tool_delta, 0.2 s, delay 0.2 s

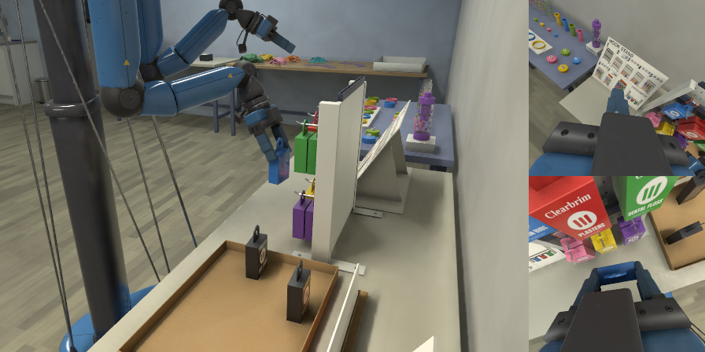R 38 345 1005, 41 87 -28, -56 0 -83, 61. L 84 105 1351, 84 54 6, 12 -8 -99, 0. Base. Camera 1301, 0 38 93, 100 0 0

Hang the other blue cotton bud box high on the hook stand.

R532433441507500487493 L500500500500500500501 B500500500
